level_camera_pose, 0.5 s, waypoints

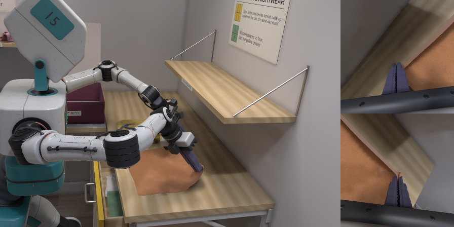R 160 625 1079, 59 79 15, 67 -38 -64, 2. L 123 628 1357, 64 75 17, -28 42 -86, 2. Base. Camera 1504, 3 36 93, 100 -9 0
R540656520559579515567462436002 L531657589564575517472542414002 B500500500

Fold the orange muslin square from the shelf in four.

R535652518553583514571465439005 L525651588557581515467539414003
